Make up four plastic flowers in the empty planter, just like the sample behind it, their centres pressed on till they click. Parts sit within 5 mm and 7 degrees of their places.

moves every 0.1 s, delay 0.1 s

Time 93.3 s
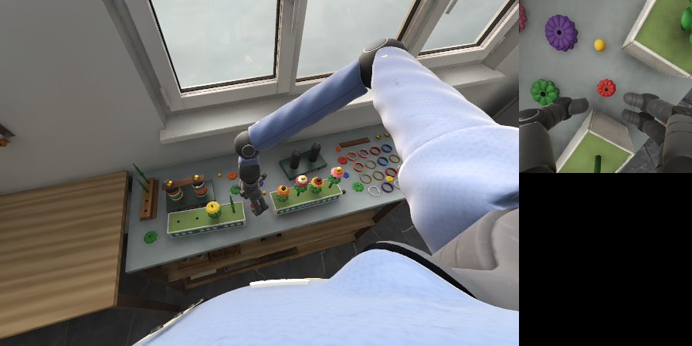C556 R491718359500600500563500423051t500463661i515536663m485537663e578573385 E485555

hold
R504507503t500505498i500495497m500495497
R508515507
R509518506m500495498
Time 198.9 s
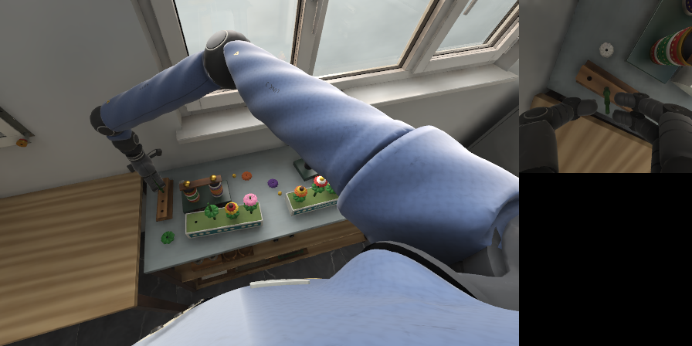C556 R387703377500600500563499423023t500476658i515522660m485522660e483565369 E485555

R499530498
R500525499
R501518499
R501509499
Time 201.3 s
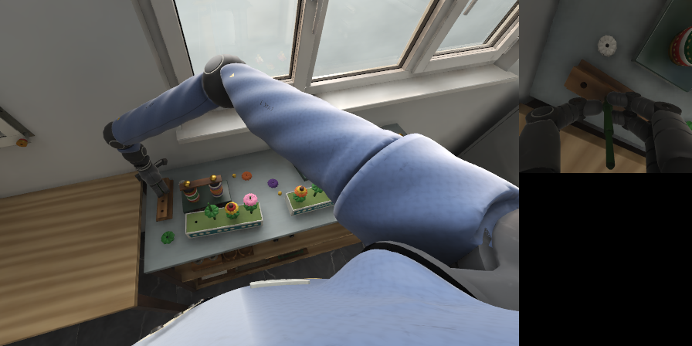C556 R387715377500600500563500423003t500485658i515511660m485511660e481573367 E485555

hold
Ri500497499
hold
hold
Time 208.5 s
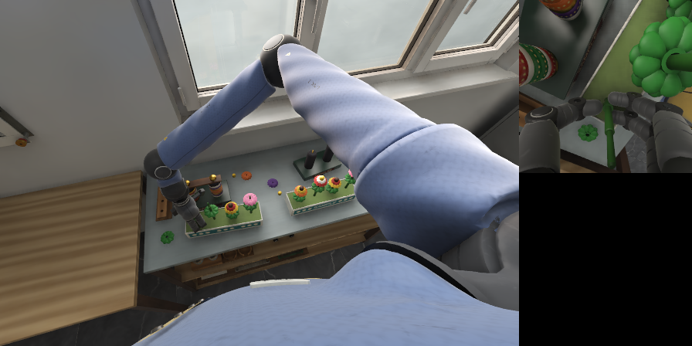C556 R433710337500600500564500423011t500482659i515516660m485515660e514570382 E485555

hold
Rm500502500
hold
hold
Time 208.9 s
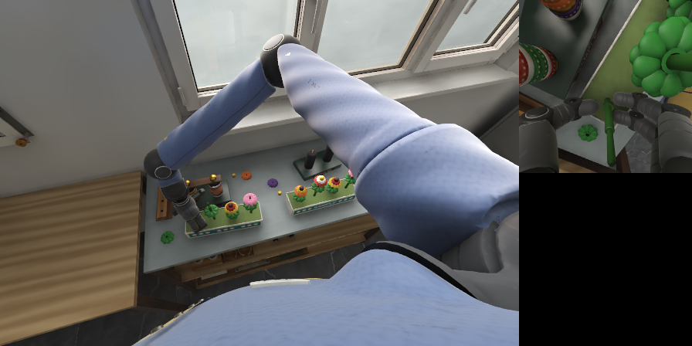C556 R433710337500600500564500423020t500478658i515521660m485521660e514570382 E485555

hold
hold
hold
hold
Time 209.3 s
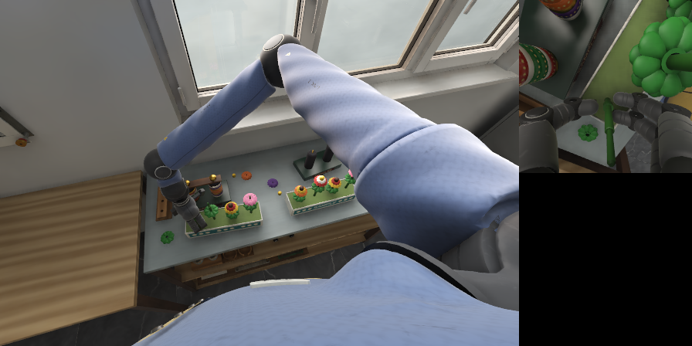C556 R433710337500600500564500423020t500478658i515521660m485521660e514570382 E485555

hold
hold
hold
hold
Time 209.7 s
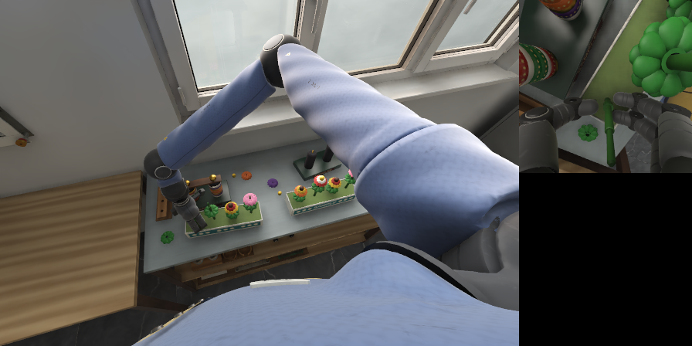C556 R433710337500600500564500423020t500478658i515521660m485521660e514570382 E485555

hold
R499491499t500496500i500504500m500504500
R499484499t500488500i500512500m500512500e500486502
R500478499t500485503i500515503m500516503e500483502
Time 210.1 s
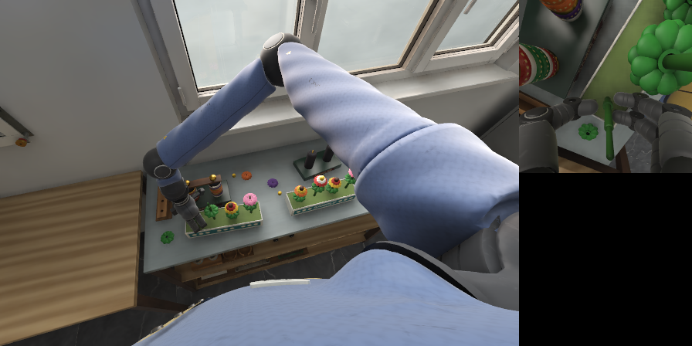C556 R433707337500600500563500423029t500474658i515525660m485525660e514567383 E485555

R500475498i500512503
R500465498t500494503
R498454499m500502501
R495451497
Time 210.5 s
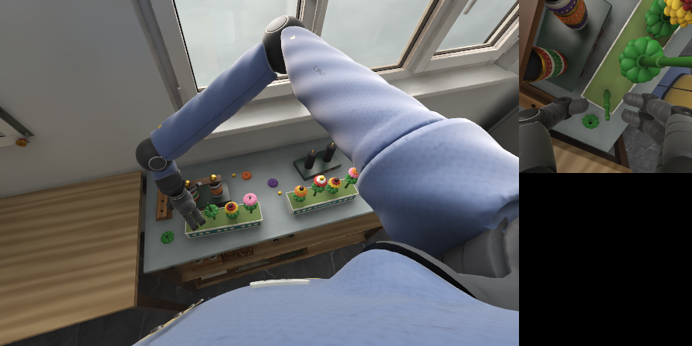C556 R433693337500600500563500423052t500462662i515536663m485537663e516558384 E485555

R490456493
R483469490500498499500e485478496
R476483487500496499500
R465493481500495499500
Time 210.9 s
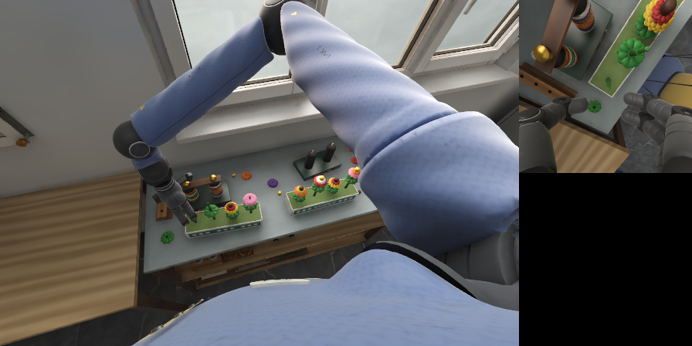C556 R426680334500600500565500424052t500462662i515536663m485537663e510549383 E485555

R456498476500494500500
R454505475500493500500
R456511476500493500500
R461524479500493500500e459518479
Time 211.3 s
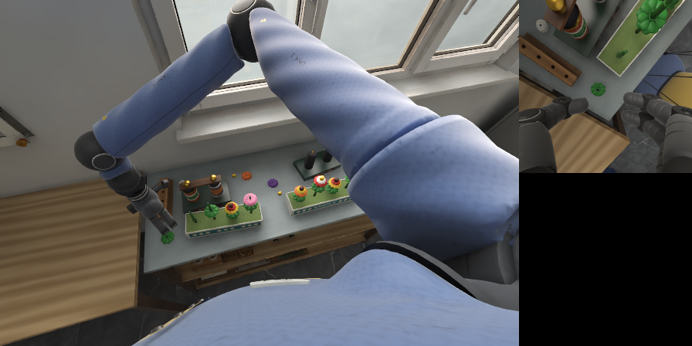C556 R410681326501600500572499430052t500462662i515536663m485537663e497550377 E485555

R469536482501495501500e467524481
R477547487
R484552491500499501500
R491556494
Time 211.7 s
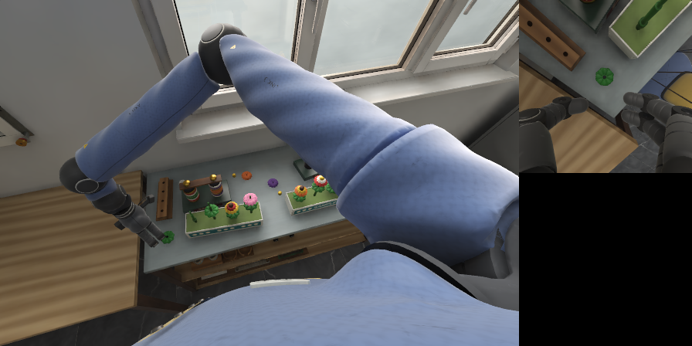C556 R398699319501600500576499435052t500462662i515537663m485537663e479564368 E485555

R496551497
R498541498e502538493
R500528499e510538497
R502514500
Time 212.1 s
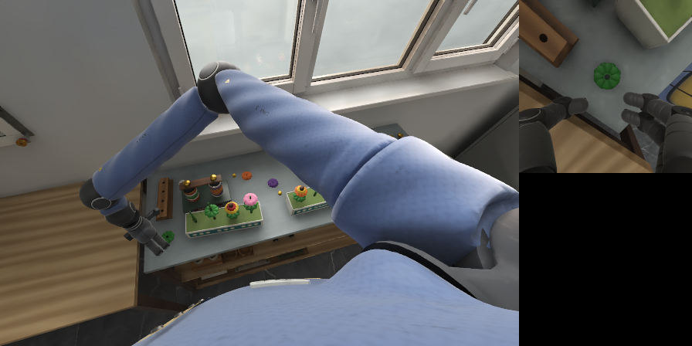C556 R396717318501600499576499435052t500462662i515537663m485537663e479580364 E485555

hold
hold
R500499499
hold
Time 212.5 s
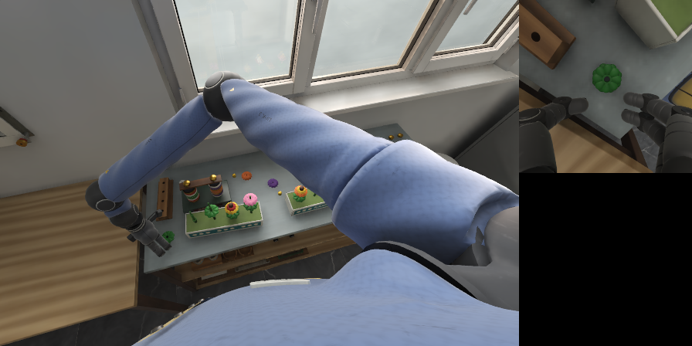C556 R396719318500600500576500435052t500462662i515537663m485537663e480582364 E485555

R500499500
hold
hold
hold
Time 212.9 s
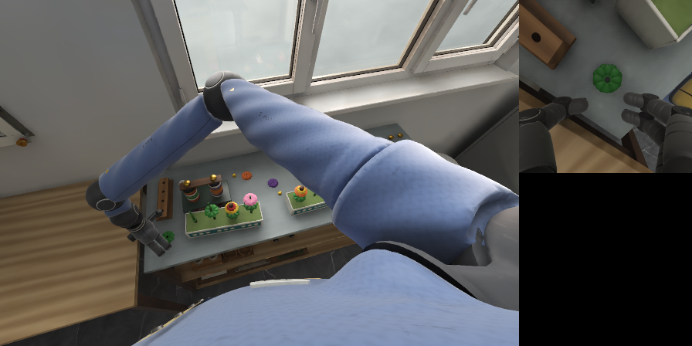C556 R396719318500600500576500435052t500462662i515537663m485537663e480582364 E485555

hold
hold
hold
R506505506
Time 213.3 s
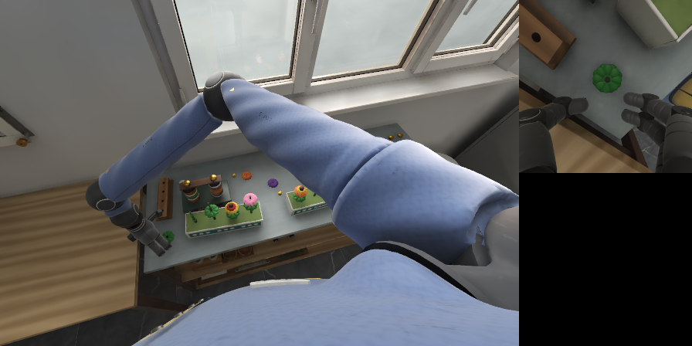C556 R396719318500600500576500435052t500462662i515537663m485537663e480582364 E485555

R512511513
R515515517
R513514515
R508513508
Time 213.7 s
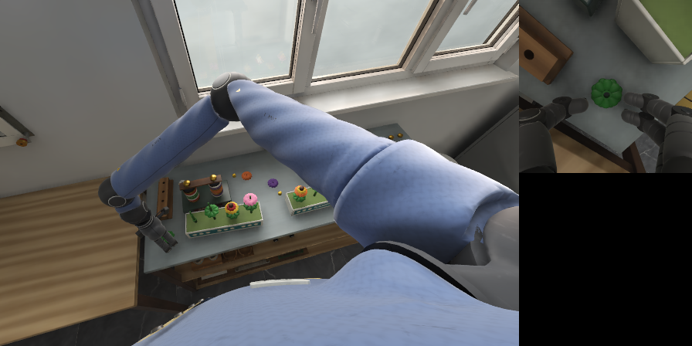C556 R401724324500600500576499435052t500462662i515537663m485537663e485584366 E485555

R503509502
R500505499
Rt500500499
hold
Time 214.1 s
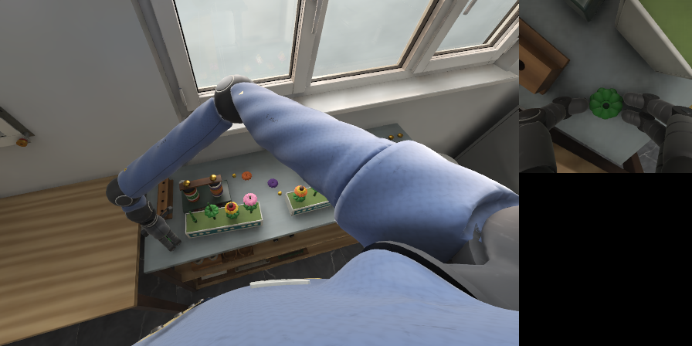C556 R402727325500600500576499435052t500462661i515537663m485537663e485586367 E485555

Ri500500501m500500501
Rt500499501
hold
Ri500501502
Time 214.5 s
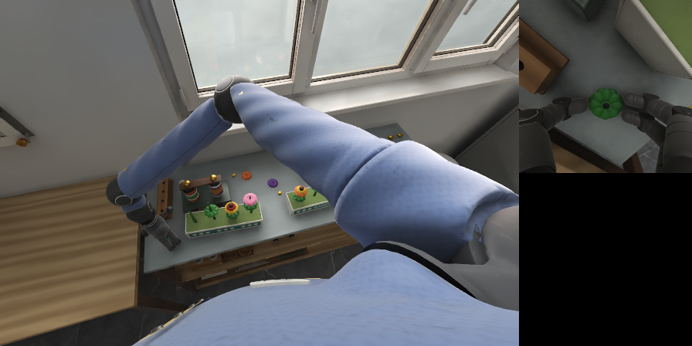C556 R402727325501600499576499435052t500462661i515536663m485537663e485586367 E485555

hold
Rt500505498i500496498m500496498
Ri500495497m500495497
hold
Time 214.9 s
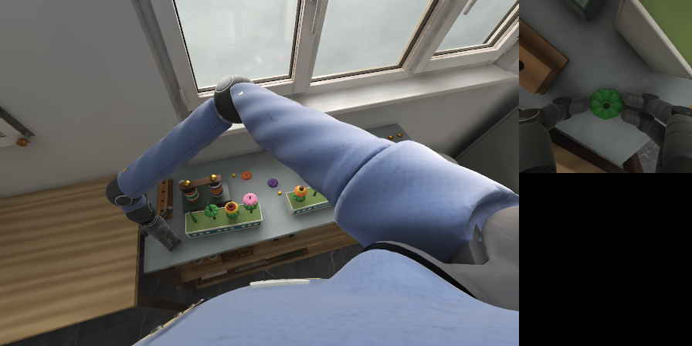C556 R402727325501600499576499435047t500465660i515534661m485535661e485586366 E485555

R500501499t500498501i500501500m500501500
Rt500500501i500500501m500499501
hold
Rt500502499i500499499m500499499
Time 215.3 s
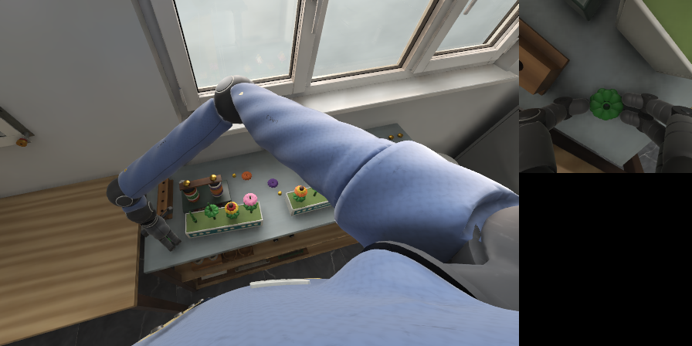C556 R402727325500600500576500435047t500464660i515534661m485534661e485586367 E485555

Rm500499499
hold
hold
hold
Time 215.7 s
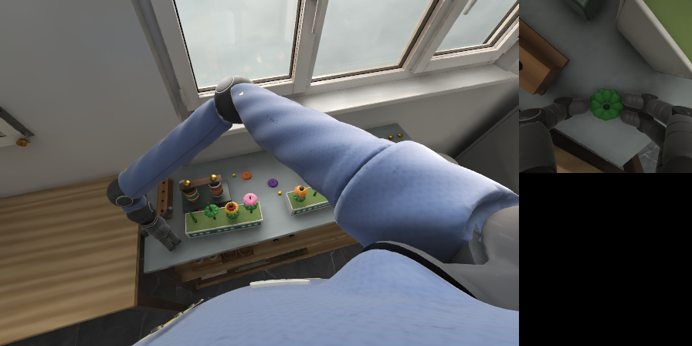C556 R402727325500600500576500435047t500465659i515534660m485534660e486586366 E485555

hold
R500493499
R501485499
R503475500
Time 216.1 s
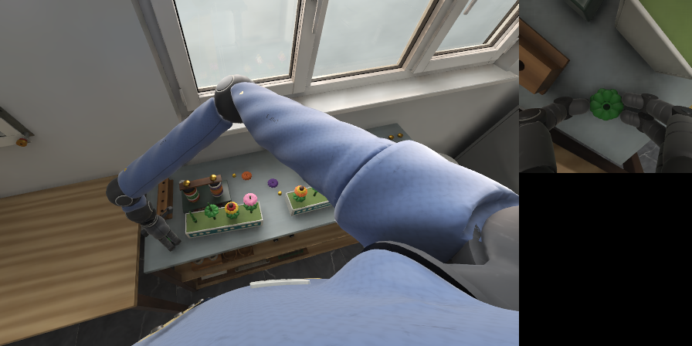C556 R402725325500600500576500435047t500465659i515534660m485534660e486584367 E485555

R507469501
R515462503500503500500
R522457505500506500500
R528455507500506500500
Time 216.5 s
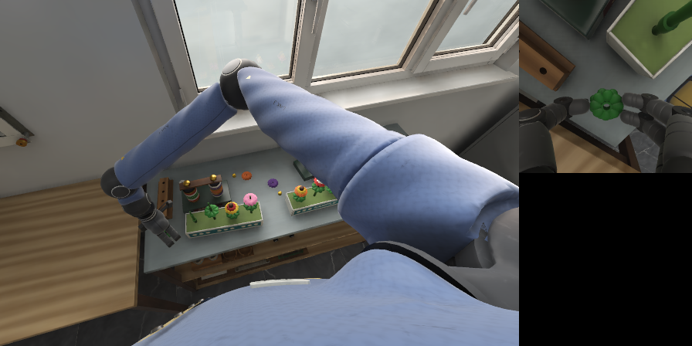C556 R407712326500600500574500433047t500465659i515534660m485534660e490578371 E485555

R530457507500506499500e529470519
R531458507500506499500e528469517
R529458507500506499500
R525465505499506499500
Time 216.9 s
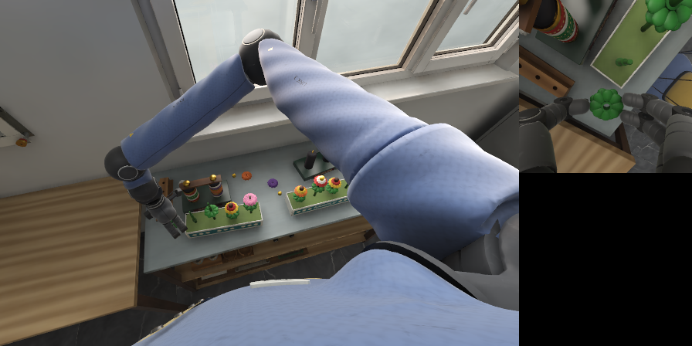C556 R420692330499600501567501426047t500465659i515534660m485534660e505563380 E485555

R520472504499505499500
R514484502
R507494501500501499500
hold
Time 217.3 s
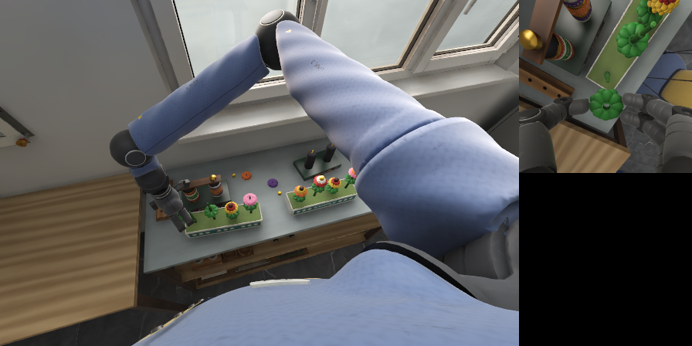C556 R426685331500600500563500423047t500465659i515534660m485534660e511558383 E485555

hold
hold
hold
hold
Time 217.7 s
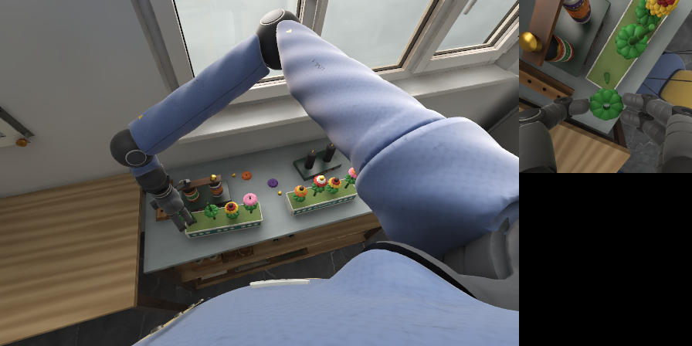C556 R427685331500600500563500422047t500465659i515534660m485534660e511558383 E485555

hold
hold
hold
hold
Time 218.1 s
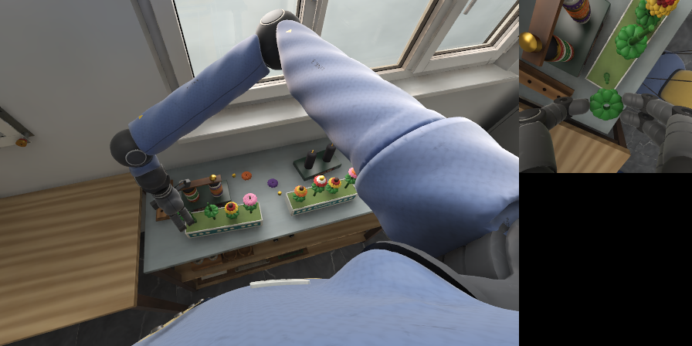C556 R427685331500600500563500423047t500465659i515534660m485534660e511558383 E485555

R499499498
hold
R499499498t500502498i500499500m500498499
hold
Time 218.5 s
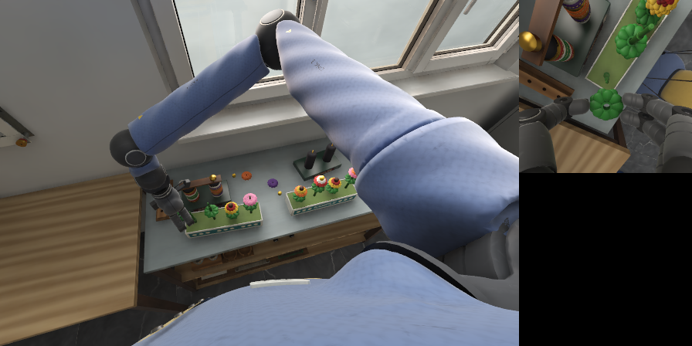C556 R427685331500600500563500422047t500465659i515534660m485534660e511558383 E485555

hold
hold
hold
hold
